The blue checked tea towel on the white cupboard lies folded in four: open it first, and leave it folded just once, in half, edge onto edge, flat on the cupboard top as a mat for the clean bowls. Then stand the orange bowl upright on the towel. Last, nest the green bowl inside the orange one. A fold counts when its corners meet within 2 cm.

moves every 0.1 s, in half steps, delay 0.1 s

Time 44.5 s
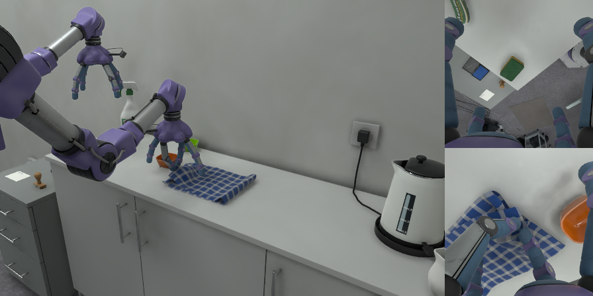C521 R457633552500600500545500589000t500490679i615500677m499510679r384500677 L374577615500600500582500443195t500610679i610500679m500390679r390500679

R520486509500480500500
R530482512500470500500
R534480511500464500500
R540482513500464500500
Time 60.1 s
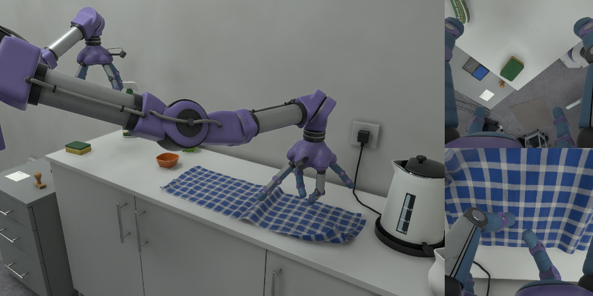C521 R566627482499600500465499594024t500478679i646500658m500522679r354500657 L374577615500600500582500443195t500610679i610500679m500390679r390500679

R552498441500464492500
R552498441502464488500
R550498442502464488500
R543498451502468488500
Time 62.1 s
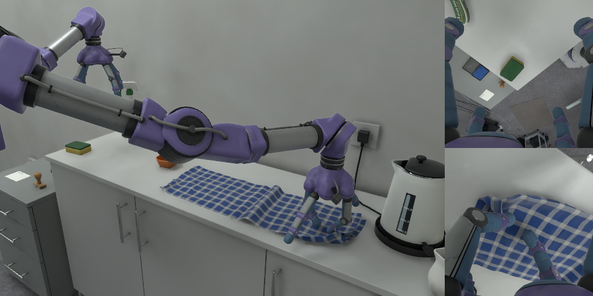C521 R571637462501600500438500579024t500478679i646500658m500522679r354500657 L374578615500600500582500443195t500610679i610500679m500390679r390500679

R491502455
R492504458
R492504460
R490504459
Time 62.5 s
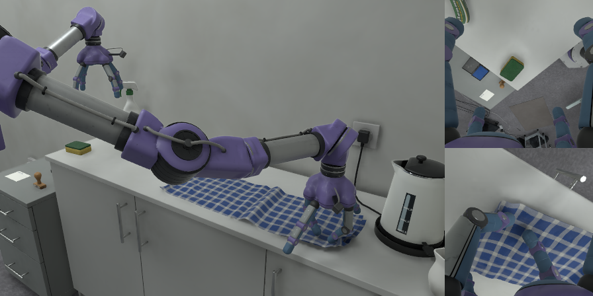C521 R569638452501600500438501578024t500478679i646500658m500522679r354500657 L374577615500600500582500443195t500610679i610500679m500390679r390500679

R490502459
R492502464
R496502478
hold
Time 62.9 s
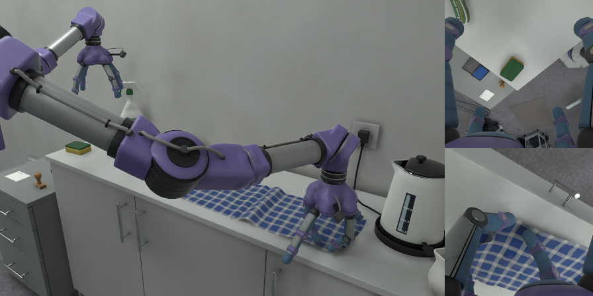C521 R568639446501600500438500579024t500478679i646500658m500522679r354500657 L374577615500600500582500443195t500610679i610500679m500390679r390500679

hold
hold
R499504491
R496508486
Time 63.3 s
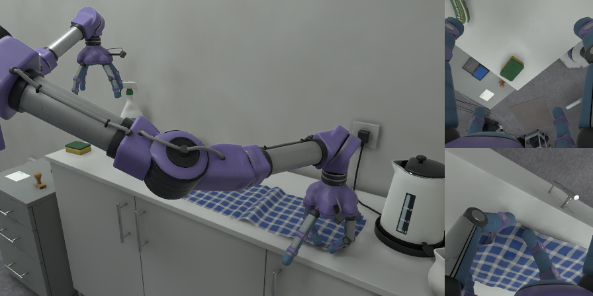C521 R568639444500600500438500579024t500478679i646500658m500522679r354500657 L374578615500600500582500443195t500610679i610500679m500390679r390500679

R495510482
R495508484
R496492486
R496472492
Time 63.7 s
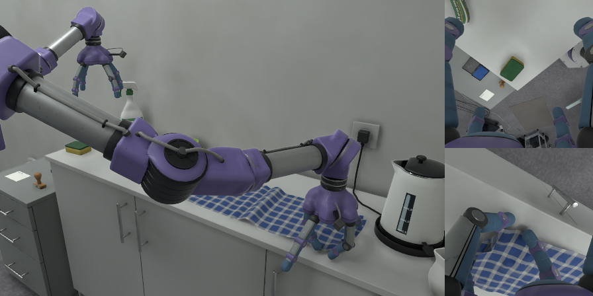C521 R567639441501600500438500578024t500478679i646500658m500522679r354500657 L374577615500600500582500443195t500610679i610500679m500390679r390500679

R500452500
R501444511
R507454532
R510474549
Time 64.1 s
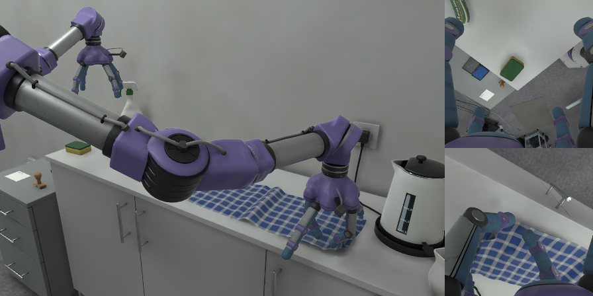C521 R567629444501600500438500579024t500478679i646500658m500522679r354500657 L374577614500600500582500443195t500610679i610500679m500390679r390500679

R510486555
R509490545
R505494525
hold
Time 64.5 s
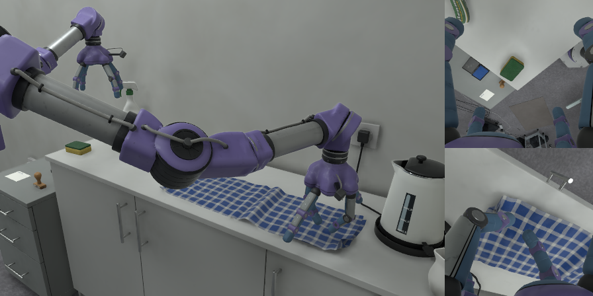C521 R569627453500600500438500579024t500478679i646500658m500522679r354500657 L374578615500600500582500443195t500610679i610500679m500390679r390500679

hold
R500500500
hold
R502502501500506500500t500491500m500509500
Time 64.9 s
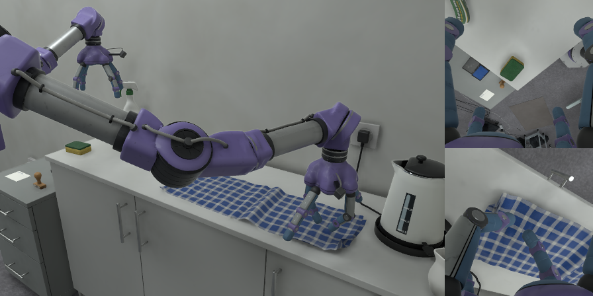C521 R569627453500600500438500579024t500478679i646500658m500522679r354500657 L374577615500600500582500443195t500610679i610500679m500390679r390500679

R505502497500518500500
R505502497500528500500
R508502496500536500500
R508502496500538500500
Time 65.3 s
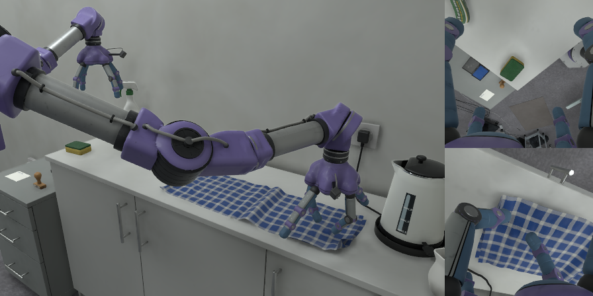C521 R570628453500600500454500589041t500470679i646500658m500530679r354500657 L374577615500600500582500443195t500610679i610500679m500390679r390500679

R508502496500538500500
R508502496500538500500
R508504496500538500500
R508504496500538500500
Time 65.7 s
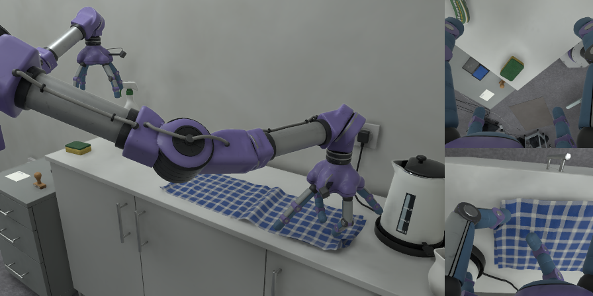C521 R572628452500600500480500598041t500469679i646500658m500531679r354500657 L374577615500600500582500443195t500610679i610500679m500390679r390500679

R508502496500538500500
R508502496500538500500
R508502496500538500500
R508502496500538500500
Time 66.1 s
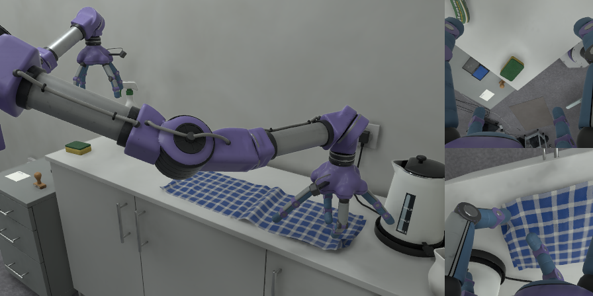C521 R573629451500600500509500600041t500469679i646500658m500531679r354500657 L374577615500600500582500443195t500610679i610500679m500390679r390500679

R508502496500538500500
R506504495500538500500
R506504495500538500500
R507502498500538500500
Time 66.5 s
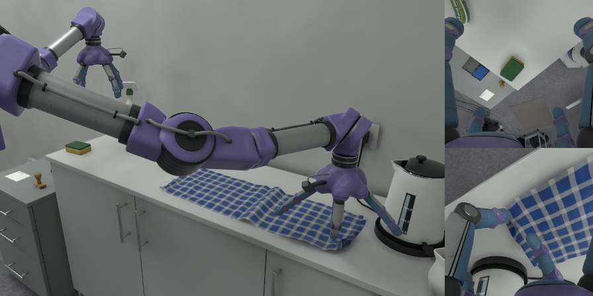C521 R575629450500600500536500593041t500469679i646500658m500531679r354500657 L374577615500600500582500443195t500610679i610500679m500390679r390500679

R507502498500538500500
R508502496498538499500
R508502496498538499500
R508502496500538500500
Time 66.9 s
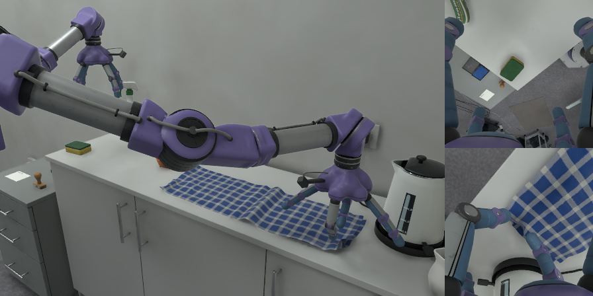C521 R576630449500600500564500577041t500469679i646500658m500531679r354500657 L374577615500600500582500443195t500610679i610500679m500390679r390500679

R508504496500538500500
R508506496500538500500
R508508496500538500500
R508512496500532500500
